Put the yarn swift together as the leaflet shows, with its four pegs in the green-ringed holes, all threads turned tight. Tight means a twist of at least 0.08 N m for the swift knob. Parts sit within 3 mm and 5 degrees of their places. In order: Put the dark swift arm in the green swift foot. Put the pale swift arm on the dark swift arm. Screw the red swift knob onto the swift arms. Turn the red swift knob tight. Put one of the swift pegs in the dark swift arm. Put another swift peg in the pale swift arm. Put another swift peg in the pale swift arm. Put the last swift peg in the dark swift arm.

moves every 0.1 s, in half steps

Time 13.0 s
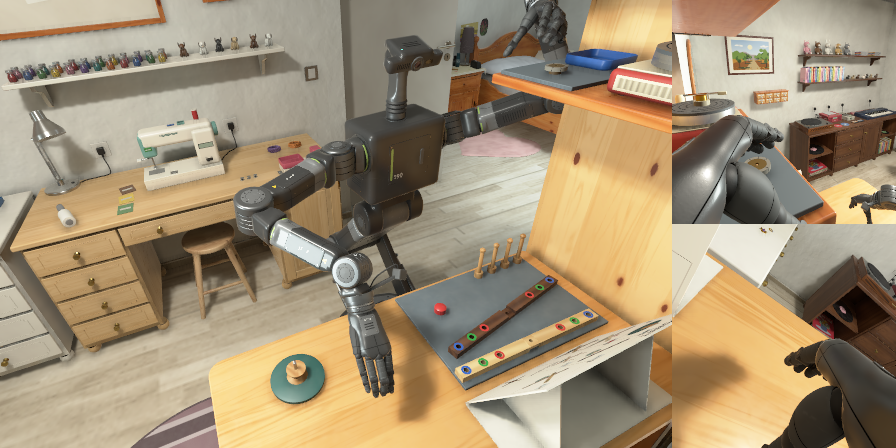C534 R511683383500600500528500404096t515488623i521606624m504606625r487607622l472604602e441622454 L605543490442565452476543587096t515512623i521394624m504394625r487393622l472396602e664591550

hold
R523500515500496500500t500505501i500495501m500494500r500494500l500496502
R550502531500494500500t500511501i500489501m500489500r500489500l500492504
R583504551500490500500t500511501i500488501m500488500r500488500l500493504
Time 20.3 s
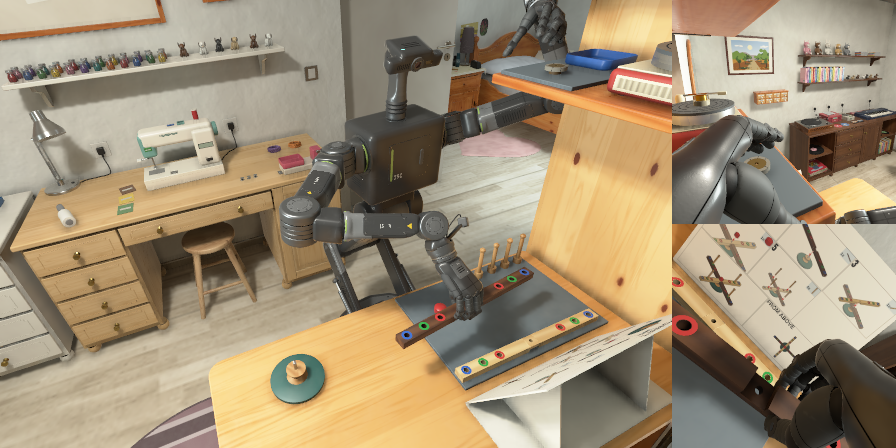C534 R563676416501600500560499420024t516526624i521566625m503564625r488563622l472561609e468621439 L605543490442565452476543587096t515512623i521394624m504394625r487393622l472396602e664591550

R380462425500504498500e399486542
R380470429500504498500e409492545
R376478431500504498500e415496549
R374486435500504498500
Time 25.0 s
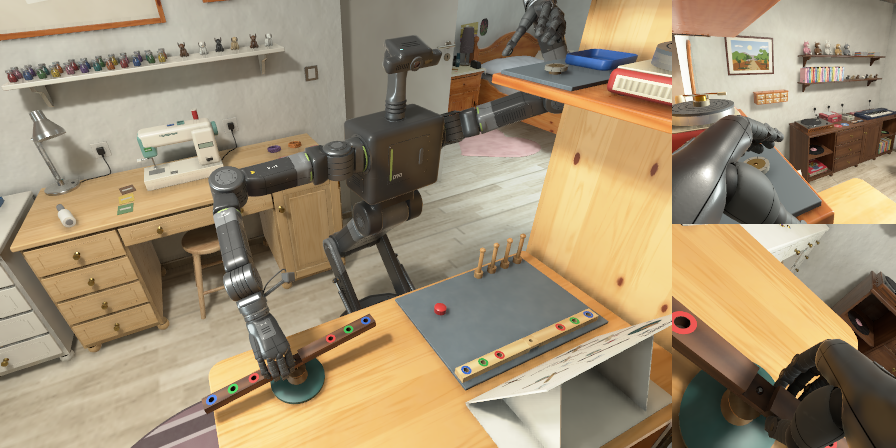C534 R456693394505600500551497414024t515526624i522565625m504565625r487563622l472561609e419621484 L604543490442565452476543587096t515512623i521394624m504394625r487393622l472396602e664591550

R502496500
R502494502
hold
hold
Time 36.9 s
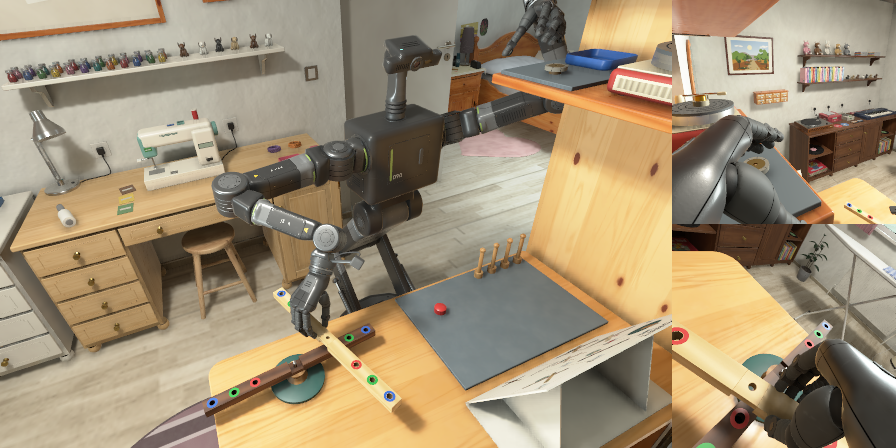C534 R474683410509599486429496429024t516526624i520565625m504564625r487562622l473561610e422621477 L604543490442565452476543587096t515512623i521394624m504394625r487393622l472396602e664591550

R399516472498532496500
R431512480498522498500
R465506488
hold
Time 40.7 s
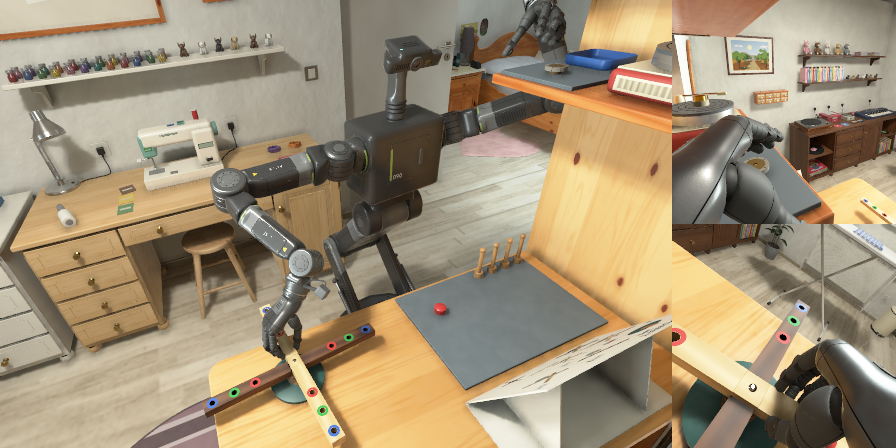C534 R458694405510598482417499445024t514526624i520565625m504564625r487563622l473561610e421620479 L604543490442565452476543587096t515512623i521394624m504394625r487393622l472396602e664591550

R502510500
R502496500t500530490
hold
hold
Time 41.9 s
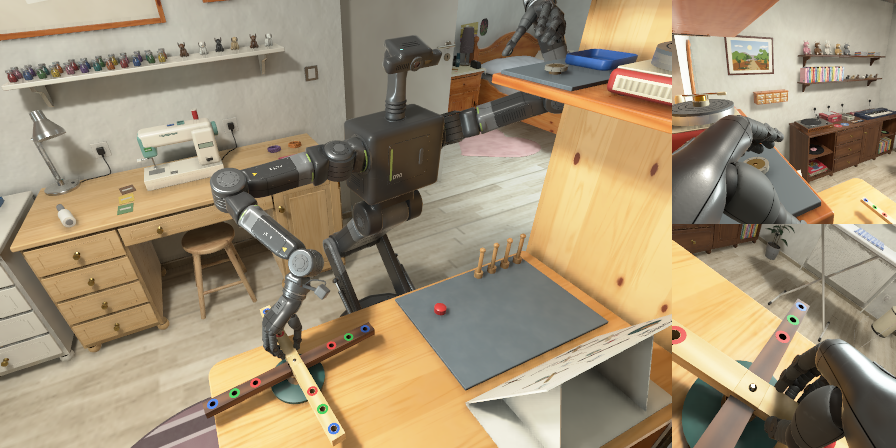C534 R458694405510598482416499445024t514525625i520565625m504564626r487562622l473561610e421620479 L604543490442565452476543587096t515512623i521394624m504394625r487393622l472396602e664591550

hold
R500500500500496500500
R500500498500494500500
hold
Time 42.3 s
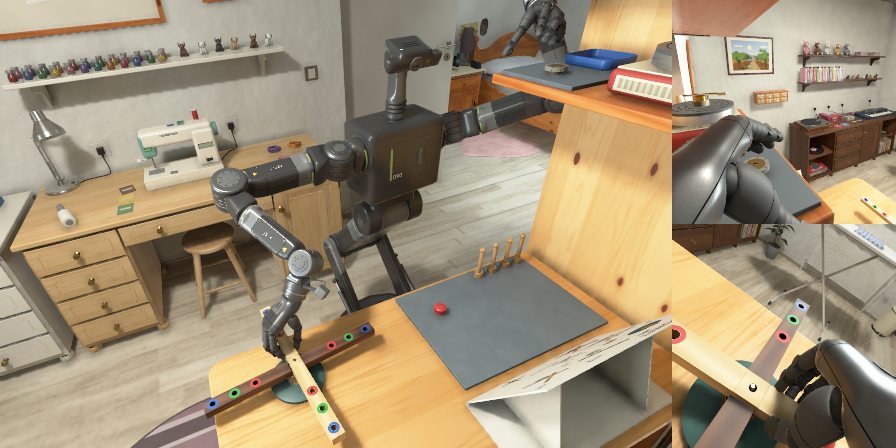C534 R458694405511598482417499444024t514525625i520565625m504564625r487562622l473561610e421620480 L604543490442565452476543587096t515512623i521394624m504394625r487393622l472396602e664591550

R504498500500502500500
R504500500500506500500
R504500502500506500500
R502500502500500500500
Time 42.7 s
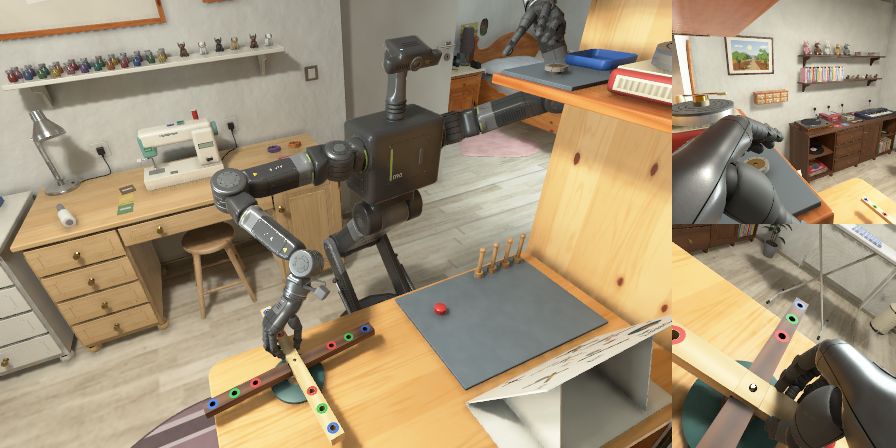C534 R458694405510598482416499446024t514525625i520565625m504564626r487562622l473561610e421620479 L604543490442565452476543587096t515512623i521394624m504394625r487393622l472396602e664591550

R502500502500494500500
R500500502
R500500500
R500500500500504502500
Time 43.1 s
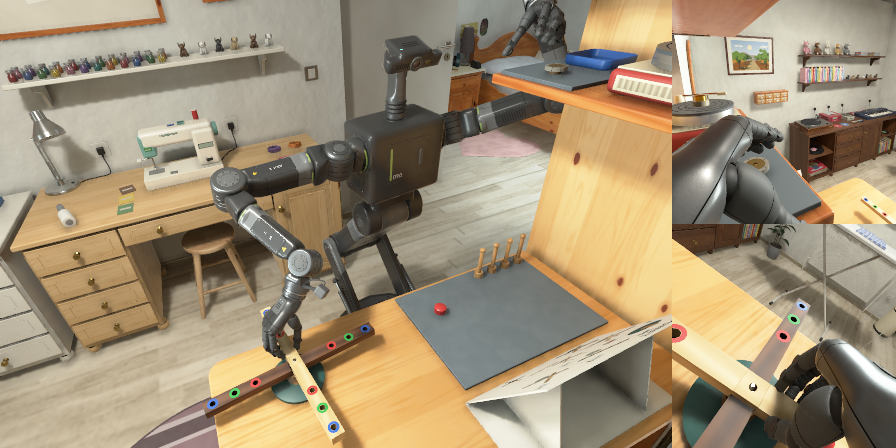C534 R458694405511598482417499444024t515525625i520565625m504564626r487562622l473561610e420620480 L604543490442565452476543587096t515512623i521394624m504394625r487393622l472396602e664591550

R500500498500506502500
R502500498
R502500500500498500500
Rt501531489
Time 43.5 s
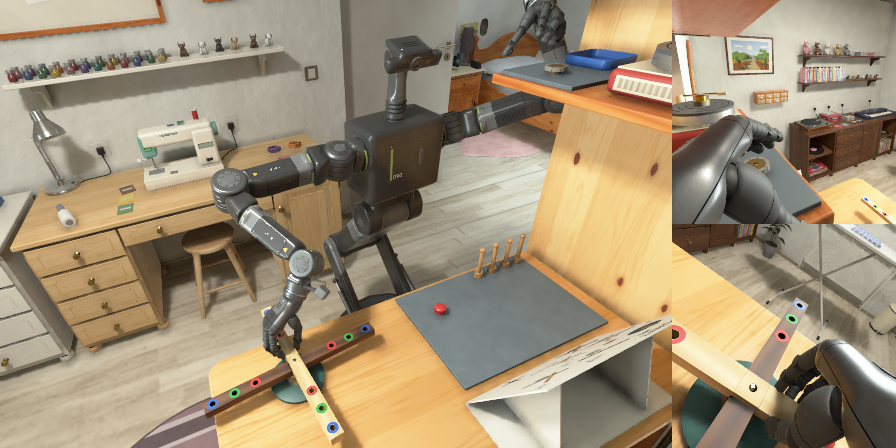C534 R458694405510598482416499446024t514525625i520565625m504564626r487562622l473561610e421620479 L604543490442565452476543587096t515512623i521394624m504394625r487393622l472396602e664591550

hold
hold
hold
R502504500
R502508500
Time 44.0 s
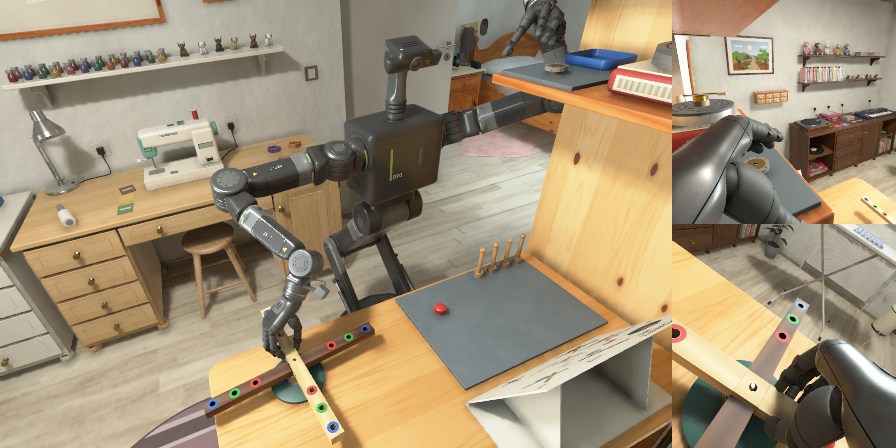C534 R458694405511598482416499445024t514525625i520565625m504564626r487562622l473561610e421620479 L604543490442565452476543587096t515512623i521394624m504394625r487393622l472396602e664591550

R502512500
R502498500500500500500
hold
hold
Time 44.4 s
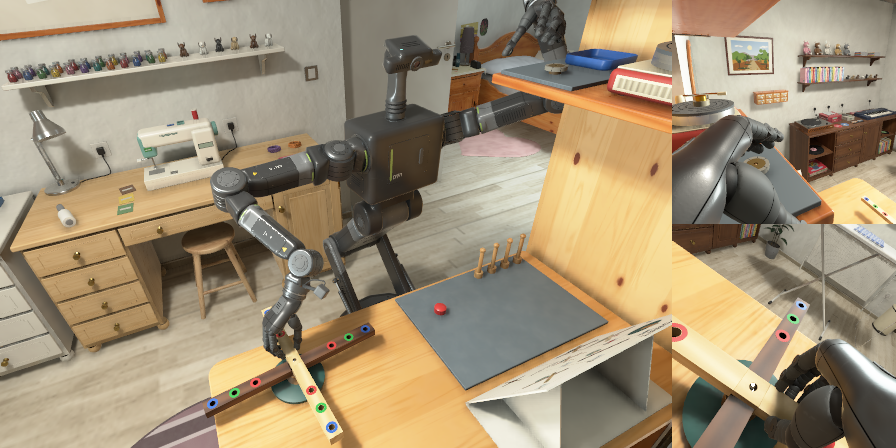C534 R458694405511598482416499445024t515525625i520565625m504564625r487562622l473561610e421620480 L604543490442565452476543587096t515512623i521394624m504394625r487393622l472396602e664591550

hold
hold
hold
R502494498502500502500
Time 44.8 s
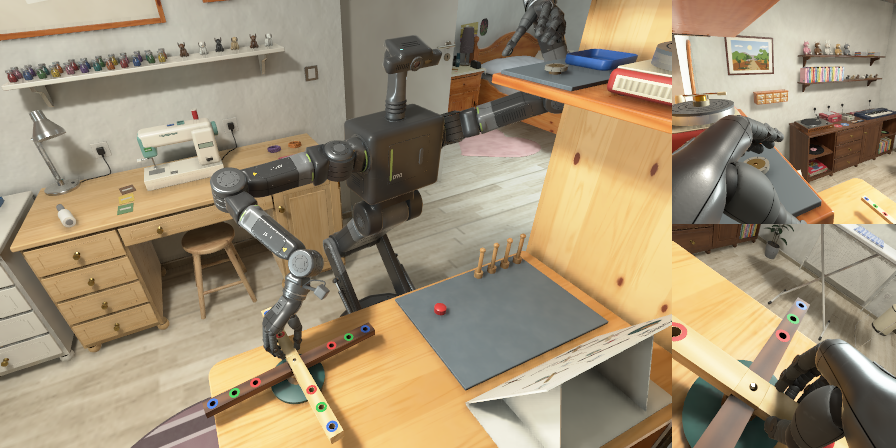C534 R458694405511598482416499445024t515525625i520565625m504564626r487562622l473561610e421620479 L604543490442565452476543587096t515512623i521394624m504394625r487393622l472396602e664591550

R502492498
R502492498
hold
hold
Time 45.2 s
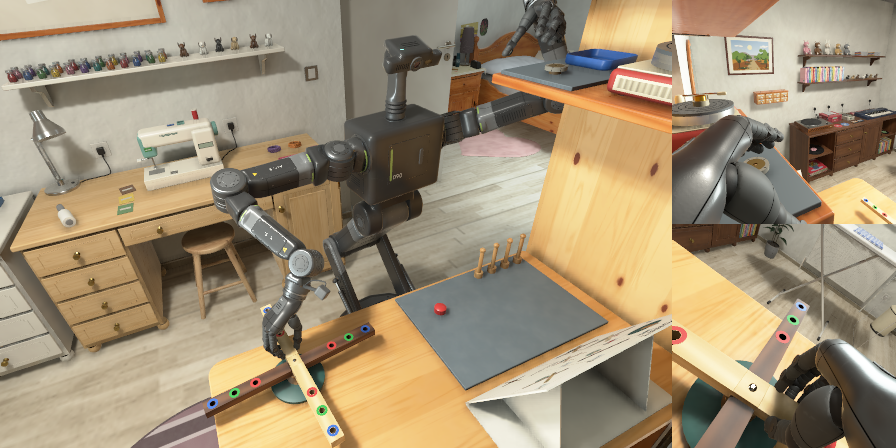C534 R458694405510598483416499445024t515525625i520565625m504564625r487562622l473561610e421620479 L604543490442565452476543587096t515512623i521394624m504394625r487393622l472396602e664591550

hold
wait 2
R502496500502498504500
R502496498504498508500
R502500498504498506500
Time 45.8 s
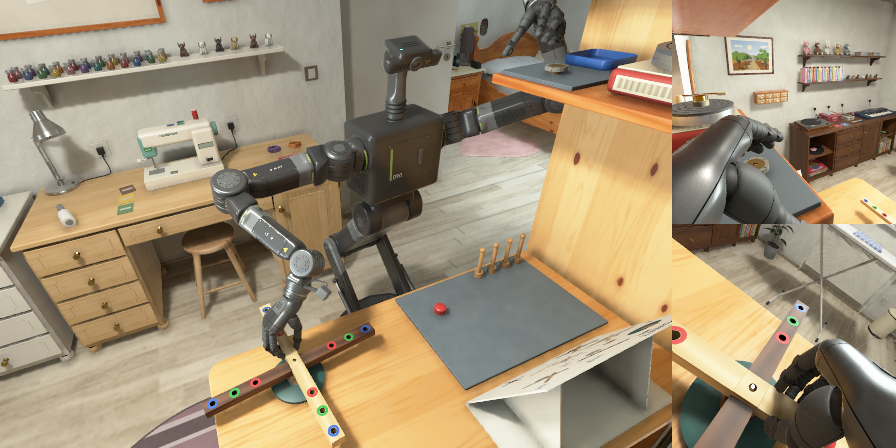C534 R457693405508598484417497444024t515525625i520565625m504564625r487562622l473561610e421621478 L604543490442565452476543587096t515512623i521394624m504394625r487393622l472396602e664591550

R502504500t502531489
R502506502
R502506502
R502506500
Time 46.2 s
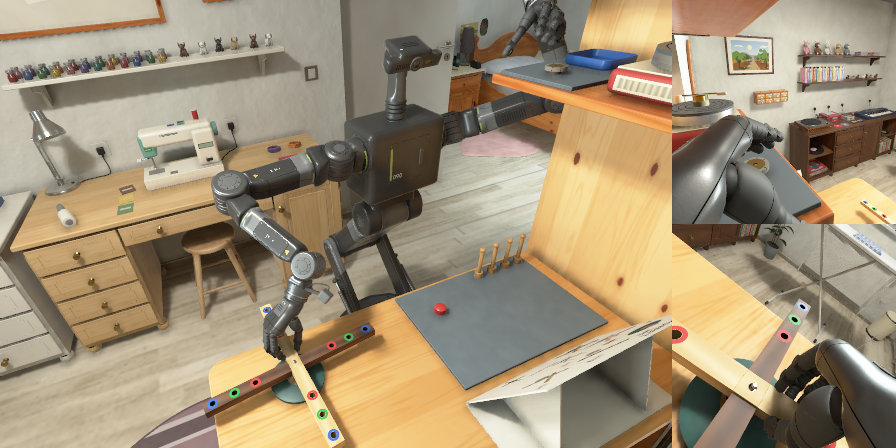C534 R458695405507599485417497444024t515525625i520565625m504564625r487562622l473561610e422621477 L604543490442565452476543587096t515512623i521394624m504394625r487393622l472396602e664591550

R502504500
R502502500
hold
hold
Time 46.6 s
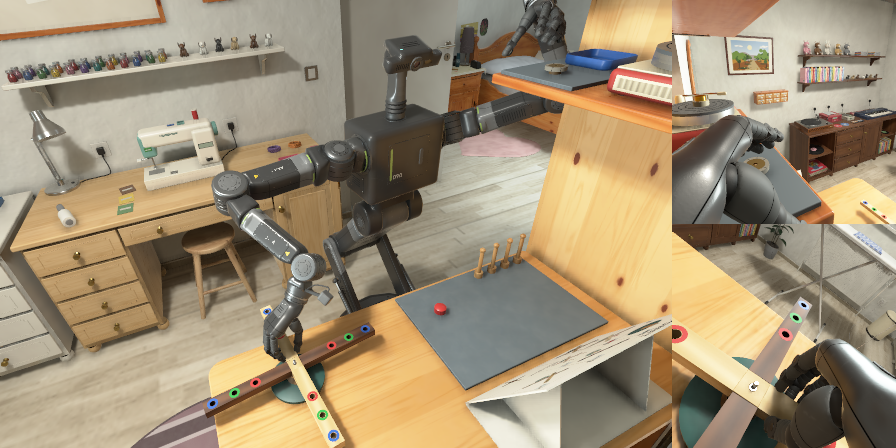C534 R458696405507599485417497444024t515525625i520565625m504564625r487562622l473561610e422621477 L604543490442565452476543587096t515512623i521394624m504394625r487393622l472396602e664591550

Rt500523493i500487496m500494498r501496499
R502496500t500508499i500495499m500498500r500499500
R502478502t500499500i500501500m500501500r500501500l500501500
R502458502t500499500i500501500m500501500r500501500l500502500
R502446500t500499500i500502500m500502500r500502500l500503500
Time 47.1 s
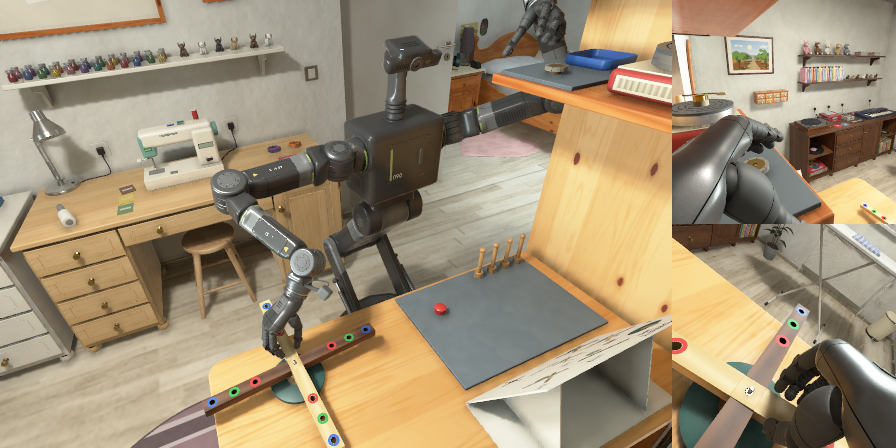C534 R457691405507599485417497444027t515523625i520566625m504565626r487563622l472562610e421621478 L604543490442565452476543587096t515512623i521394624m504394625r487393622l472396602e664591550

R502452502t500498500i500503500m500504500r500504500l500504500
R502470500t500494500i500509500m500509500r500510500l500510500
Rt500492500i500510500m500511500r501511500l500512500
Rt500494500r500511500l500512500
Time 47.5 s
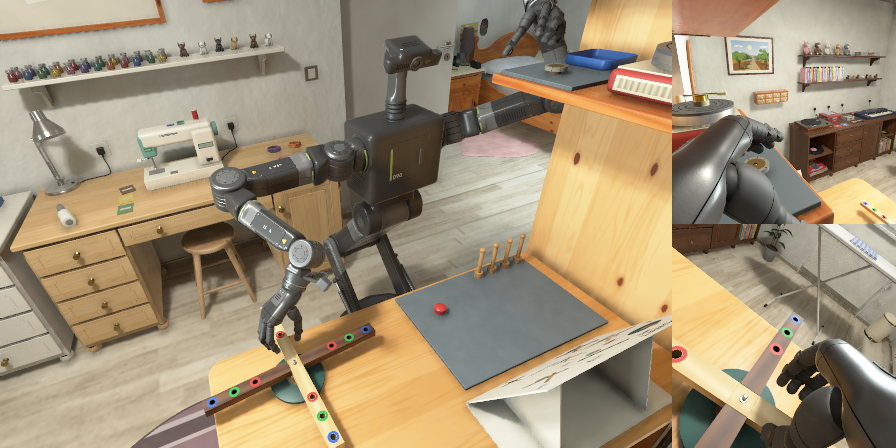C534 R458686405507599485417497444044t515517625i520576626m504575626r487574622l472574610e421620480 L604543490442565452476543587096t515512623i521394624m504394625r487393622l472396602e664591550

R502498500l500509499
Rt500500499i501501500
Rl500502500
hold
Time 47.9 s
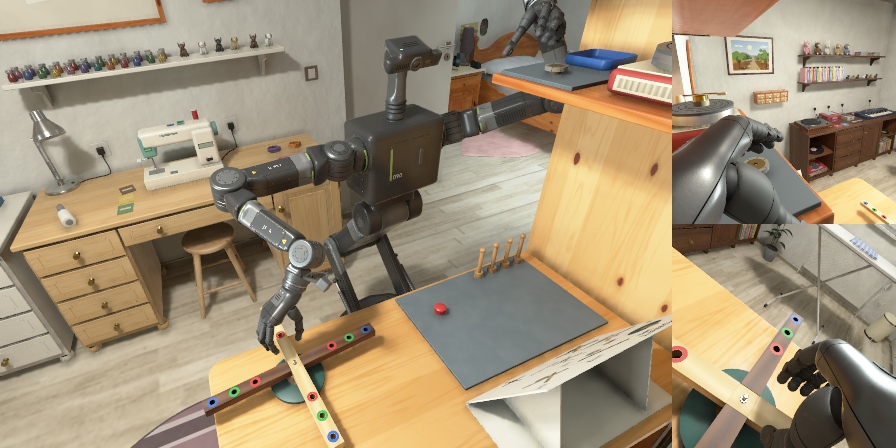C534 R458686405507599485417497444047t515516624i521577626m504578626r487579622l472581609e421620480 L604543490442565452476543587096t515512623i521394624m504394625r487393622l472396602e664591550

Rt500499500i500502500
Rt500493501i500509501m501505500r501494498l500498500
Rt500483501i501515501m501514500r501477487l503483497
Rt500477499i502522499m502523500r502465468l506465483
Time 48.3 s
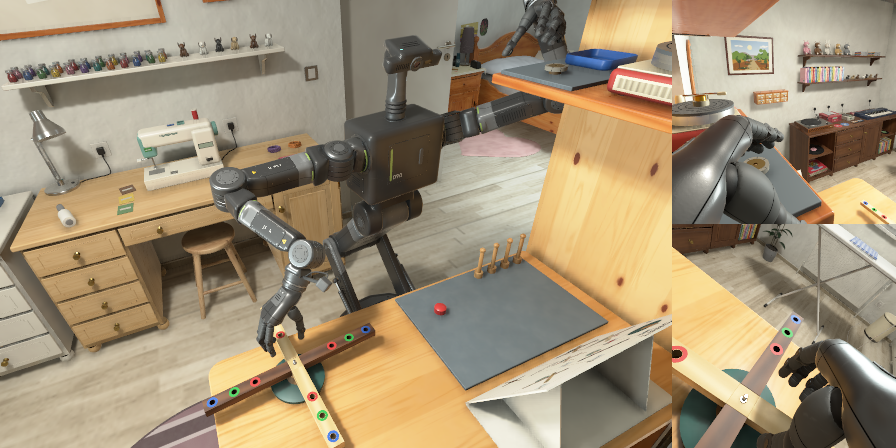C534 R458686405507599485417497444070t515504625i522590627m505587626r488561613l474568608e421620480 L604543490442565452476543587096t515512623i521394624m504394625r487393622l472396602e664591550

Rt500480498i502519498m502522500r502472455l506463462
Rt500488498m501514499r501486464l503478459
Rr501497482l500495472
Rl500500490
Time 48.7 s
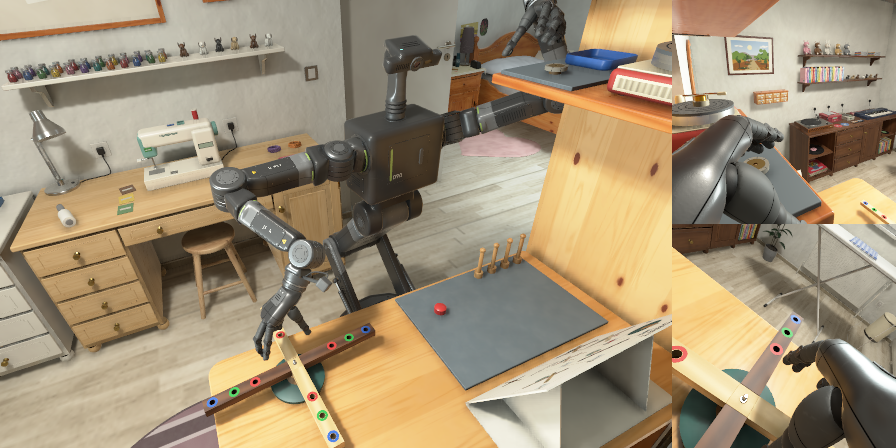C534 R458686405507599485417497444096t515488623i523605624m506606625r490540571l478538563e421620480 L604543490442565452476543587096t515512623i521394624m504394625r487393622l472396602e664591550

Rr501500498l501500498
R518494503500494502500t500505501i500492501m500495500r500501496l501501497
R546488505502480502500t500511501i500486501m500489500
R584482511502464504500t500512501i500486500m500488500
